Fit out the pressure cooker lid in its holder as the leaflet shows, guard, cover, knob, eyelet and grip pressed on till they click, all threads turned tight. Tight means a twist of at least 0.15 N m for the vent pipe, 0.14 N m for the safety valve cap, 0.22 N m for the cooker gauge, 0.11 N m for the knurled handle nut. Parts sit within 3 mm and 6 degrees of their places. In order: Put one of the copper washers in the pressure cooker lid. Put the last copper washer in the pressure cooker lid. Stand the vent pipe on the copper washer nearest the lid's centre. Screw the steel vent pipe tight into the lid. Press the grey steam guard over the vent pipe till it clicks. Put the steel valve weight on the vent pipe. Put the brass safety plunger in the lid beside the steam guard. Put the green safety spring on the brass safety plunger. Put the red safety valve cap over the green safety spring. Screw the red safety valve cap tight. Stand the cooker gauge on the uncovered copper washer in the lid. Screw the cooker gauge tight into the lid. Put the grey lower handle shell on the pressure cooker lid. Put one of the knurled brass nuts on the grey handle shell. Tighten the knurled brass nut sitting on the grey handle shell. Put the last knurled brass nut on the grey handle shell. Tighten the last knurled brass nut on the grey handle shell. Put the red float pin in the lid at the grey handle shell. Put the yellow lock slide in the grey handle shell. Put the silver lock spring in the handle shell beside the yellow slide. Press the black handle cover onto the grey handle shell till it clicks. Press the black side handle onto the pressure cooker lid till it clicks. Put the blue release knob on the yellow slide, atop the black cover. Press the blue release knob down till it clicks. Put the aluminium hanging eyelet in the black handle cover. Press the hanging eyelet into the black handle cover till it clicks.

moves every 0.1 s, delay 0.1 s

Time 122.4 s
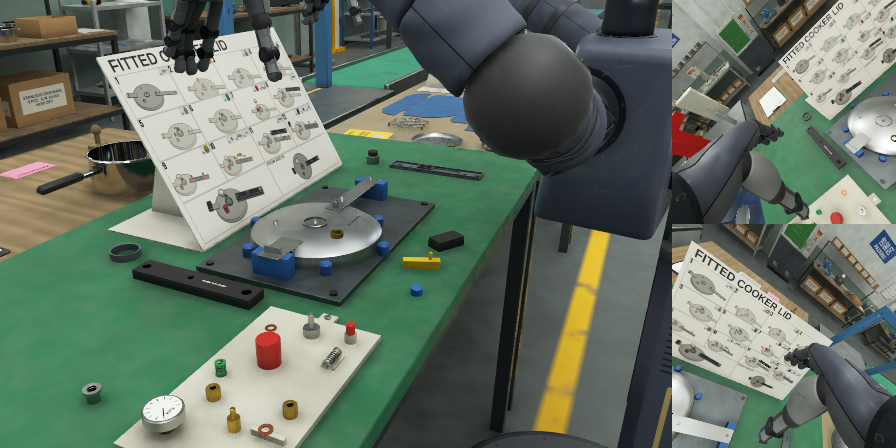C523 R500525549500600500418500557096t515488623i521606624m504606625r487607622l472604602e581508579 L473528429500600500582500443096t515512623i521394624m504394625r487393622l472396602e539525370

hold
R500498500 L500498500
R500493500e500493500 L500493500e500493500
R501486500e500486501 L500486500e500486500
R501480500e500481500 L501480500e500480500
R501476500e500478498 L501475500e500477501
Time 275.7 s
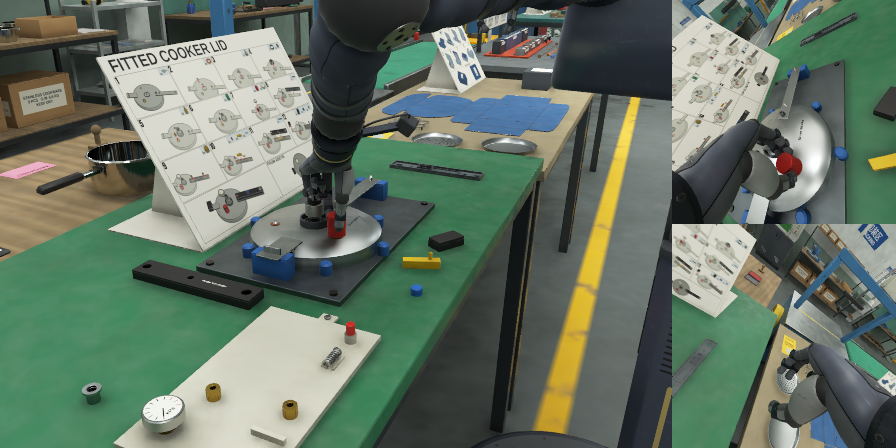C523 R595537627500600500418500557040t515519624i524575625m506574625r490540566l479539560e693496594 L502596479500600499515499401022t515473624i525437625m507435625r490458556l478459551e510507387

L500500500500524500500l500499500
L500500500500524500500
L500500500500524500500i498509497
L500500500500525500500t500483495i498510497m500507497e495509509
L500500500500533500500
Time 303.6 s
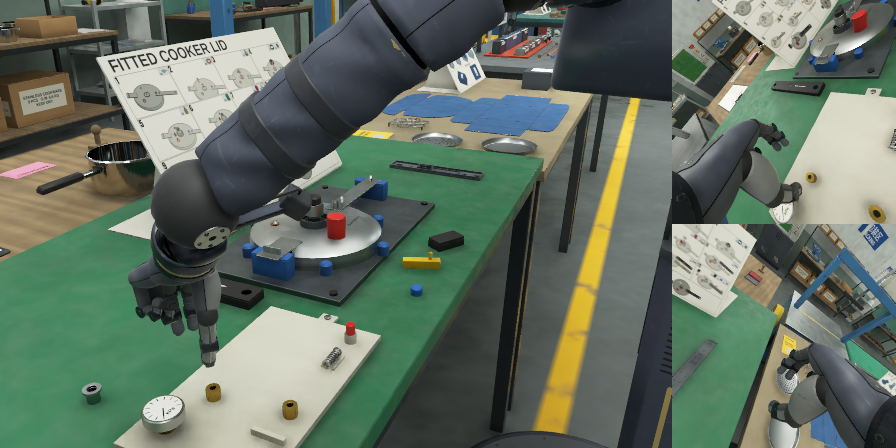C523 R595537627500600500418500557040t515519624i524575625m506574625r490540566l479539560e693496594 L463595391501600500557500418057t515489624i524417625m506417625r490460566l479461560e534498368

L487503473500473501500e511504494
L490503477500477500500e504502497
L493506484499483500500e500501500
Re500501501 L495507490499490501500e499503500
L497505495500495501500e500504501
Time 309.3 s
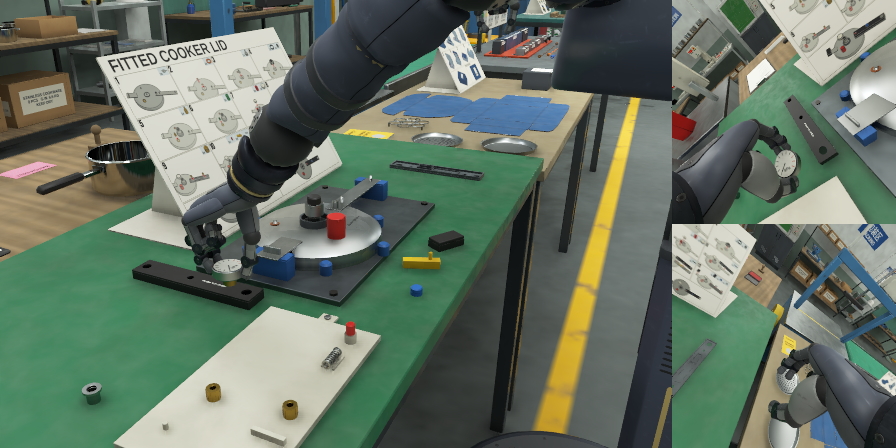C523 R595537627500600500418500557040t515519624i524575625m506574625r490540566l479539560e693497594 L466593436500600500588500453037t515479624i523428625m506427625r490457556l478458551e527498372

L510495551
L510495551
L509495551
L509495551500501500500e473513531
L509495551
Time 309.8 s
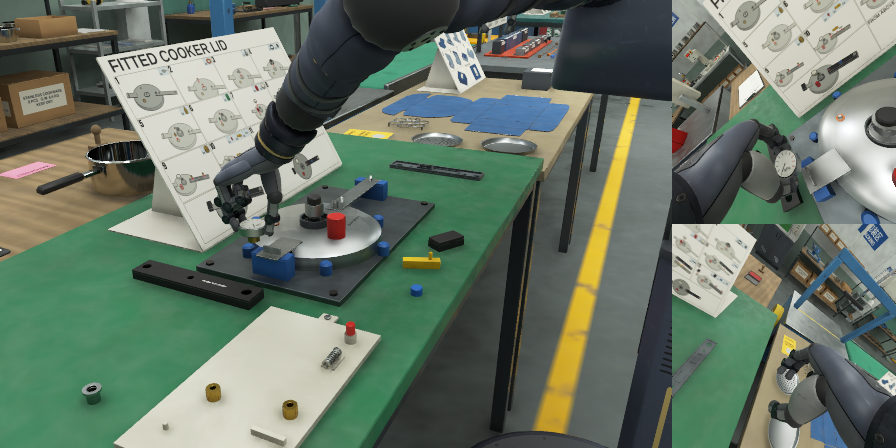C523 R595537627500600500418500557040t515519624i524575625m506574625r490540566l479539560e693497594 L471590465500600500588500453037t515479624i523428625m506427625r490457556l478458551e514507383

L509496549
L509500543
L507504535
L505509521
L502512509
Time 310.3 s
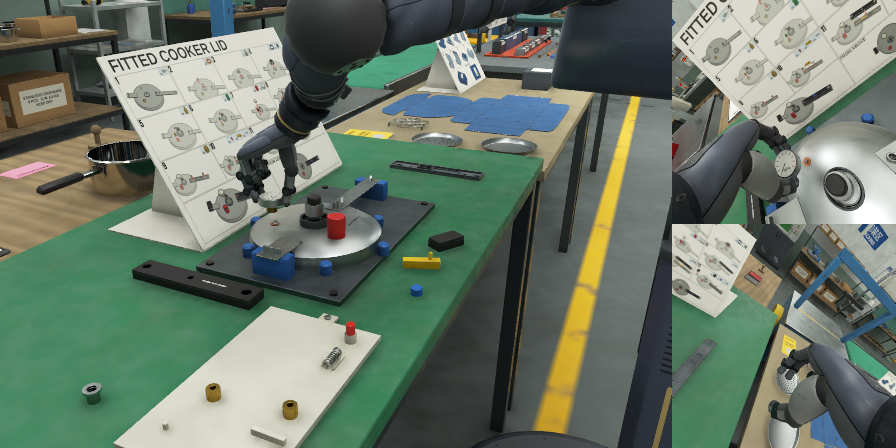C523 R595537627500600500418500557040t515519624i524575625m506574625r490540566l479539560e693496594 L475590490500600500588500452037t515479624i523428625m506427625r490457556l478458551e502514401

L501508503t501479495
L500503500t500482496i499509498m500508498
Lt500486497i500507498m500507498
hold
hold
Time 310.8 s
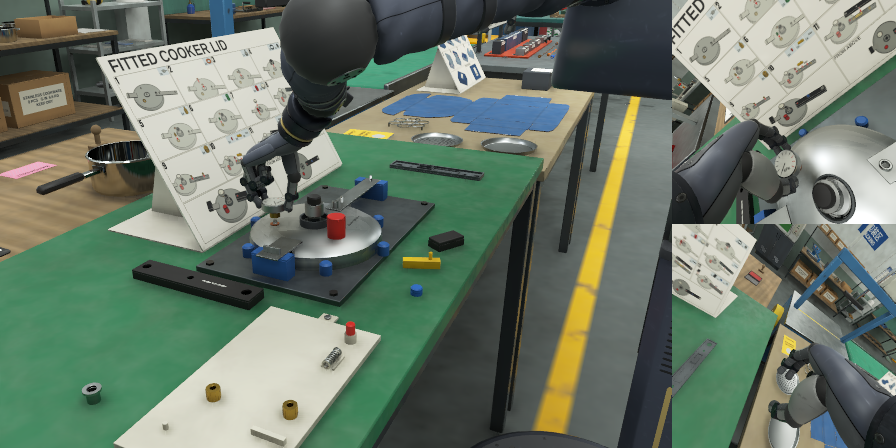C523 R595537627500600500418500557040t515519624i524575625m506574625r490540566l479539560e693496594 L475593492500600500588500452037t514479624i524428625m506427625r490457556l478458551e501517404

Li499507499
L500500501
L500502501
L500504500
hold
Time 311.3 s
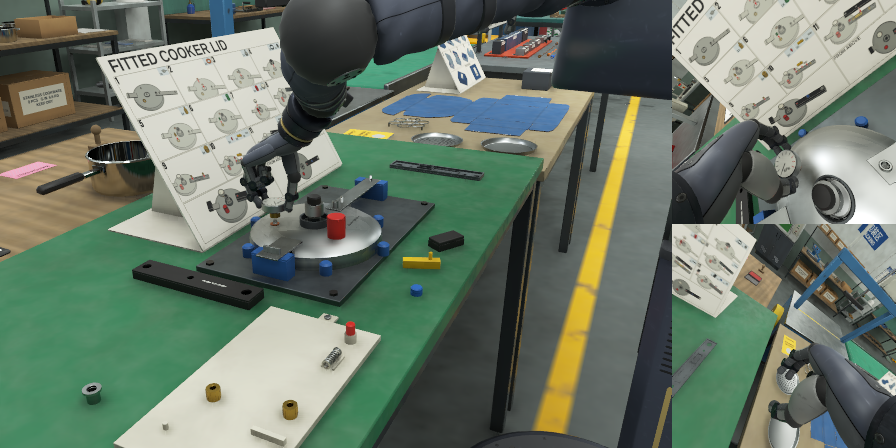C523 R595537627500600500418500557040t515519624i524575625m506574625r490540566l479539560e693496594 L475594493500600500588500452037t514480624i524428625m506427625r490457556l478458551e501517404

hold
hold
L500500500
L500501500
L500502500t502485497
L500503500
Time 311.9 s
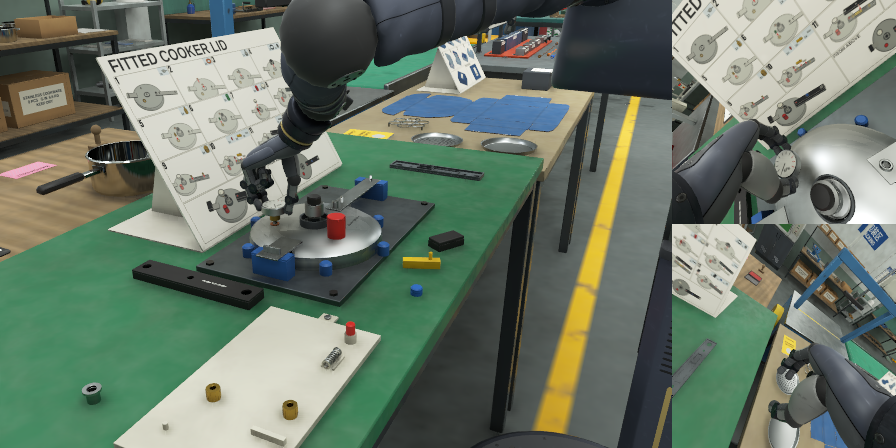C523 R595537627500600500418500557040t515519624i524575625m506574625r490540566l479539560e693496594 L475595493500600500588500452037t514480624i524428625m506427625r490457556l478458551e501517405

L500503500
L500503499
hold
hold
hold
L500502500500503500500
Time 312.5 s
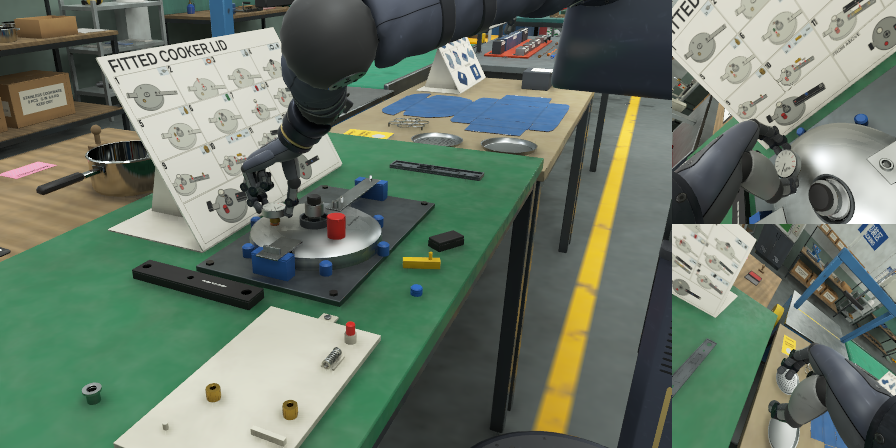C523 R595537627500600500418500557040t515519624i524575625m506574625r490540566l479539560e693496594 L475596493500600500588500452037t514480624i524428625m506427625r490457556l478458551e501518405

L500502499500519500500t502484497i499508498e501490493
L501502499499536499500t502482496i498509498m500508498
L501502499499537499500t502480495i498510498m500509497
L501502499500532500500t501479495i499511498m500510497e498484498
L501502499501529500500i499511498
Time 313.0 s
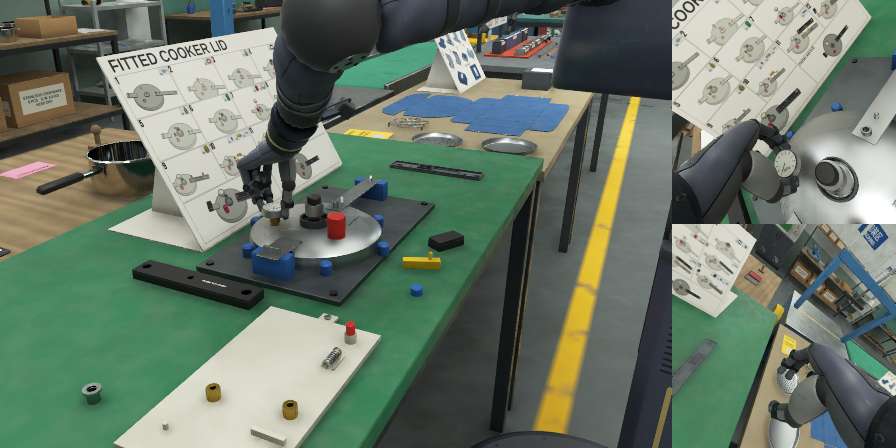C523 R595537627500600500418500557040t515519624i524575625m506574625r490540566l479539560e693497594 L475596493500600499561499421037t515479624i523427625m506427625r490457556l478458551e501513402

L501502499500526499500
L501502499500522500500
L500502499500520500500
L500501499500520500500
L500502499500521500500e501513501
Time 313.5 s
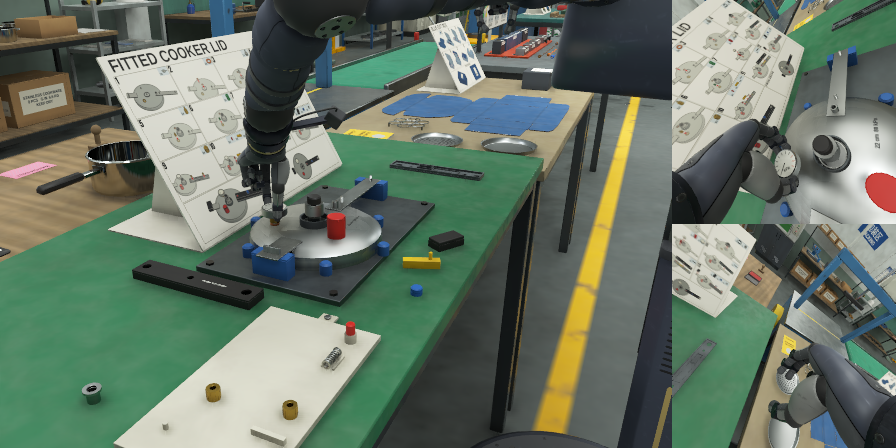C523 R595537627500600500418500557040t515519624i524575625m506574625r490540566l479539560e693497594 L475596492499600500523500403037t515479624i524428625m506427625r490457556l478458551e499505404

L500502499499527500500e503525501
L500501499500533500500
L500502499500537499500
L500502499500542499500
L500502499500546500500
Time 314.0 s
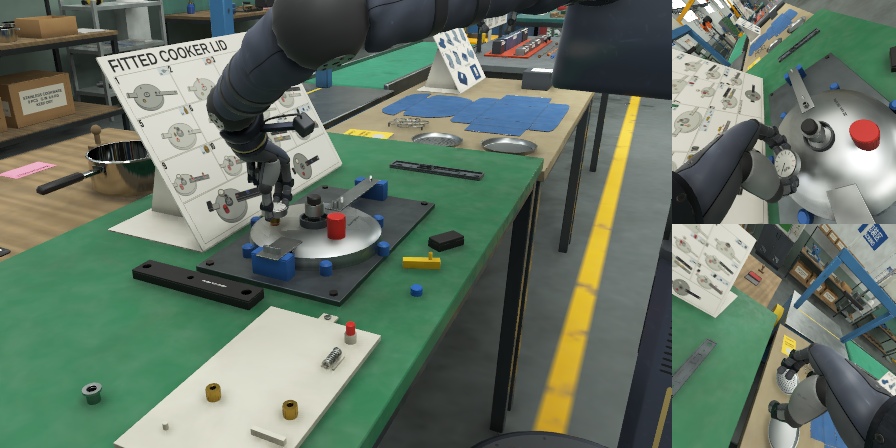C523 R595537627500600500418499557040t515519624i524575625m506574625r490540566l479539560e693496594 L475596492500600500465500406037t515479624i524428625m506427625r490457556l478458551e498514408

L500502499500547500500
L500502499499540500500
L500501500499523500500
L500502499499509500500t500487498i499507499m500506499
L500502499499504500500t500498500i500501500m500501500
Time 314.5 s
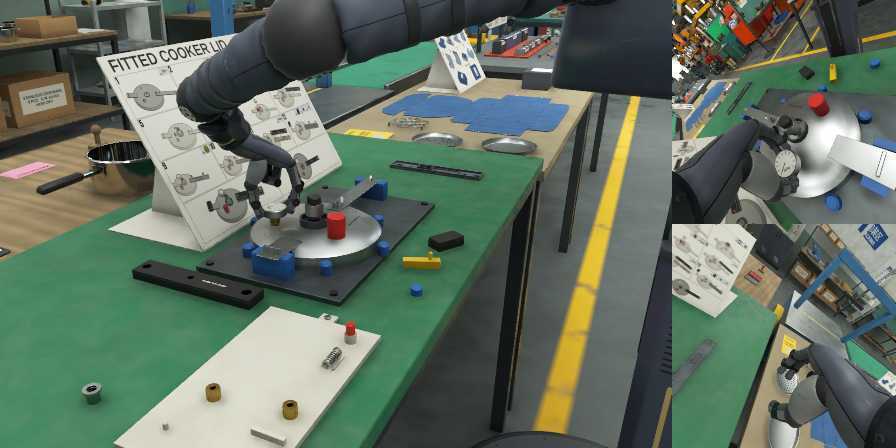C523 R595537627500600500418500557040t515519624i524575625m506574625r490540566l479539560e693496594 L475596492500600500412500452037t515479624i524428625m506427625r490457556l478458551e494519424

Lt500501500i500499500m500499500
L500502499500501500500t500502500i500497500m500497500
Lt500503500i500496500m500496500
Lt500503500i500496500m500496500
Lt500503500m500498500r500501501l500501501
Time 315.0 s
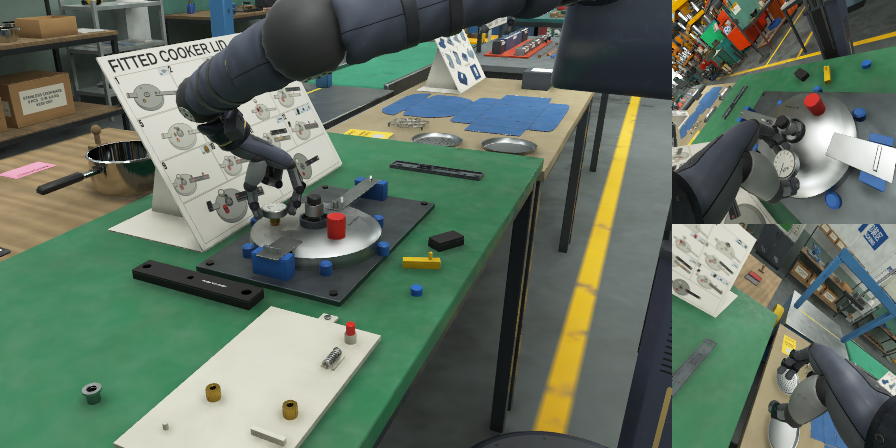C523 R595537627500600500418500557040t515519624i524575625m506574625r490540566l479539560e693496594 L475597492500600500411500455043t515482624i524425625m506424625r490457556l478458551e494520425

L500499501500492500500r500501502
L500500501500471500500r500502506l501502505e504495475
L501501500500454500500r500501504l501501504
L501500499500448500500l501501506
L501499499501451500500r500502503l500501504
